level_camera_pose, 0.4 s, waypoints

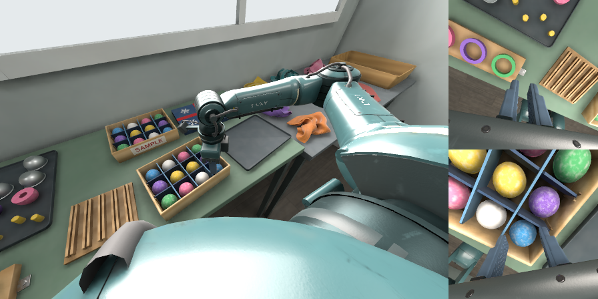R -31 396 296, 1 100 0, 8 0 100, 47. L -498 232 31, 0 100 0, 66 0 75, 15. Base. Head -29 48. Camera 455, 0 74 67, 100 0 0
R492599324501600500508500600047 L376558258500600500566500575015 B500500500 E500500

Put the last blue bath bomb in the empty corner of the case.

R492593324501600500508500600048 E501500
